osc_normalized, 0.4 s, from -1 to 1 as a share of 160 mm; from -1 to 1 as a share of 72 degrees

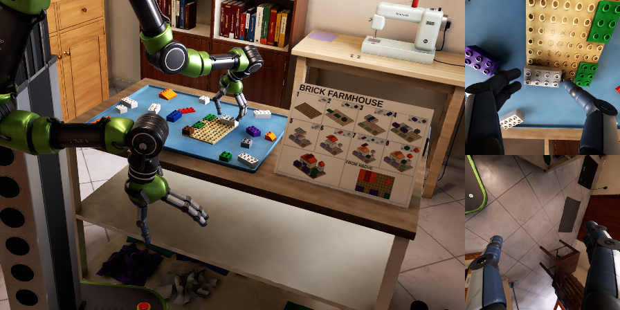R 308 -226 122, 52 -2 -86, 86 -3 52, 126, tips 0 -75 146, 12 74 147, -12 74 147. L 390 573 51, 2 -1 -100, -91 42 -3, 66, tips 0 41 144, 12 -42 147, -12 -42 146. Base. Camera 440 -1108 817, -1 87 -49, 100 5 7

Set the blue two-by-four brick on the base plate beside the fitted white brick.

[0.000, 0.000, 0.000, 0.000, 0.000, 0.000, -1.00, 0.000, 0.000, 0.000, 0.000, 0.000, 0.000, 0.000, 0.000, 0.000, 0.000, -0.004, 0.080, 0.008, 0.010, -0.053, -0.16, 0.000, 0.011, 0.003, 0.000, 0.000, 0.000, 0.000, 0.000, 0.000, 0.000, 0.000, 0.000]
